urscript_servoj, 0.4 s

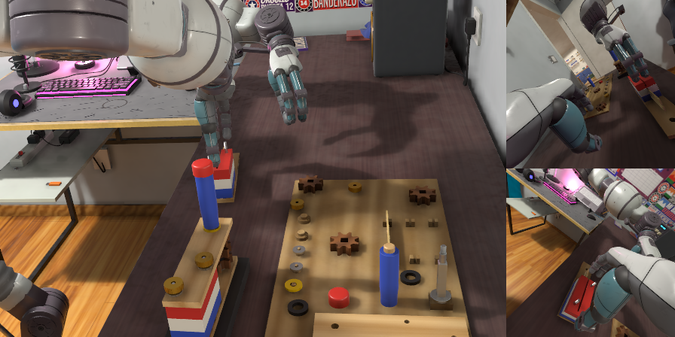R joints 127 32 -119 116 94 -29 -8, 569 63 112, 0 -1 -100, 7 100 -1, 103, tips 22 -4 153, 34 119 154, 9 120 154. L joints 75 55 -56 89 125 -56 -72, 729 206 99, 8 -42 -90, -15 89 -43, 60, tips 21 -18 154, 30 -99 155, 6 -99 154. Torso joints 453. Base. Camera 666 -1069 634, -2 89 -46, 100 -2 -10
servoj([2.2174, 0.5669, -2.0756, 2.0217, 1.6410, -0.5117, -0.1452]) # right
rq_move(35) # right
set_thumb([0.022, -0.004, 0.153]) # right
set_index([0.034, 0.119, 0.154]) # right
set_middle([0.009, 0.120, 0.154]) # right
servoj([1.3096, 0.9545, -0.9782, 1.5612, 2.1784, -0.9751, -1.2505]) # left
rq_move(125) # left
set_thumb([0.021, -0.018, 0.154]) # left
set_index([0.030, -0.099, 0.155]) # left
set_middle([0.006, -0.099, 0.154]) # left
set_torso([0.453])
set_base([0.000, 0.000, 0.0000])

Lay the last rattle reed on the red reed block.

servoj([2.2612, 0.6215, -2.0954, 2.0016, 1.6032, -0.5004, 0.0440]) # right
rq_move(102) # right
set_thumb([0.022, 0.014, 0.153]) # right
set_index([0.034, 0.102, 0.154]) # right
set_middle([0.009, 0.103, 0.154]) # right
servoj([1.3124, 0.9549, -0.9778, 1.5621, 2.1776, -0.9758, -1.2481]) # left
rq_move(126) # left
set_thumb([0.021, -0.017, 0.154]) # left
set_middle([0.006, -0.098, 0.154]) # left
set_torso([0.452])
set_base([0.000, 0.000, 0.0001])
